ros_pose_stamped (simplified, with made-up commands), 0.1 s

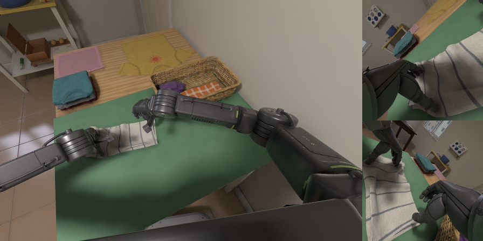R 502 84 863, 10 10 -99, 69 71 14, 37, tips 13 14 105, 18 64 106, 3 64 105, -11 64 103, -23 66 91. L 447 263 812, 1 1 -100, -92 -39 -1, 79, tips 12 7 104, 18 -84 105, 3 -84 105, -11 -84 102, -23 -84 88. Base. Head -8 55. Camera 124 -9 1372, 57 -8 -82, -14 -99 0
right_pose: {position: {x: 0.5024, y: 0.0837, z: 0.8630}, orientation: {x: 0.377, y: 0.924, z: 0.063, w: 0.027}}
right_gripper: {position: 0.0369}
right_thumb: {thumb_x: 0.0126, thumb_y: 0.0143, thumb_z: 0.1047}
right_index: {index_x: 0.0178, index_y: 0.0637, index_z: 0.1058}
right_middle: {middle_x: 0.0029, middle_y: 0.0640, middle_z: 0.1055}
right_ring: {ring_x: -0.0108, ring_y: 0.0641, ring_z: 0.1025}
right_little: {little_x: -0.0230, little_y: 0.0657, little_z: 0.0914}
left_pose: {position: {x: 0.4472, y: 0.2627, z: 0.8125}, orientation: {x: -0.833, y: 0.553, z: -0.003, w: 0.006}}
left_gripper: {position: 0.0789}
left_thumb: {thumb_x: 0.0124, thumb_y: 0.0075, thumb_z: 0.1041}
left_index: {index_x: 0.0178, index_y: -0.0844, index_z: 0.1053}
left_middle: {middle_x: 0.0033, middle_y: -0.0836, middle_z: 0.1051}
left_ring: {ring_x: -0.0106, ring_y: -0.0841, ring_z: 0.1022}
left_little: {little_x: -0.0234, little_y: -0.0838, little_z: 0.0879}
base: {forward: 0.0000, left: 0.0000, turn_left: 0.000}
head: {pan: -0.139, tilt: 0.958}

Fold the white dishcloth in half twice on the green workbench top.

right_pose: {position: {x: 0.5027, y: 0.0840, z: 0.8629}, orientation: {x: 0.377, y: 0.924, z: 0.063, w: 0.027}}
right_gripper: {position: 0.0372}
right_thumb: {thumb_x: 0.0125, thumb_y: 0.0146, thumb_z: 0.1046}
right_little: {little_x: -0.0229, little_y: 0.0659, little_z: 0.0914}
left_pose: {position: {x: 0.4503, y: 0.2631, z: 0.8098}, orientation: {x: -0.821, y: 0.571, z: -0.003, w: 0.005}}
left_gripper: {position: 0.0806}
left_thumb: {thumb_x: 0.0125, thumb_y: 0.0101, thumb_z: 0.1037}
left_index: {index_x: 0.0177, index_y: -0.0843, index_z: 0.1053}
left_middle: {middle_x: 0.0034, middle_y: -0.0888, middle_z: 0.1053}
left_ring: {ring_x: -0.0105, ring_y: -0.0844, ring_z: 0.1022}
left_little: {little_x: -0.0234, little_y: -0.0840, little_z: 0.0878}
